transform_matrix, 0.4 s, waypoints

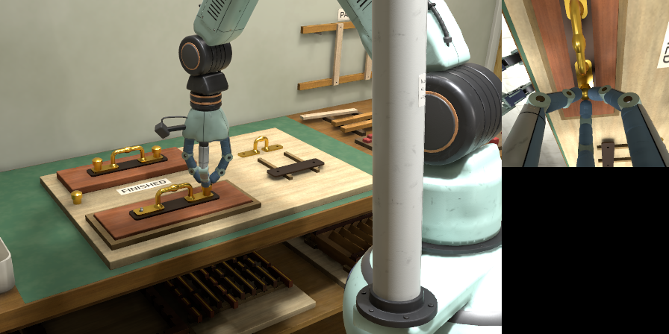R 454 8 79, 0 0 -100, 67 -74 0, 10, tips 0 -14 145, 12 6 145, -11 7 145. Base. Camera -360 732 575, 63 -66 -40, -72 -70 2
matrix: 0.745 0.667 -0.001 0.454 0.667 -0.745 -0.002 0.008 -0.002 0.001 -1.000 0.079; gripper: 0.010; thumb: 0.000 -0.014 0.145; index: 0.012 0.006 0.145; middle: -0.011 0.007 0.145
base: 0.000 0.000 0.000

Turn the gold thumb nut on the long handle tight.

matrix: 0.266 0.964 -0.006 0.454 0.964 -0.266 0.003 0.008 0.001 -0.007 -1.000 0.080; gripper: 0.030; thumb: 0.000 -0.023 0.147; index: 0.020 0.011 0.146; middle: -0.020 0.012 0.147
